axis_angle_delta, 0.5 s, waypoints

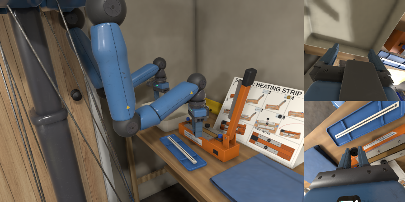R 405 -233 892, 0 0 -100, 42 91 0, 24. L 478 134 913, 0 0 -100, 0 -100 0, 94. Base. Camera -167 -843 1347, 48 81 -34, 84 -53 -8

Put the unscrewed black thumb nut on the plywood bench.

right position: -6.6 -6.6 -3.9; rotation: -0.01 0.01 -1.00 34.8; gripper: 1.5
left position: 0.0 0.0 0.0
base: 0.0 0.0 0.0
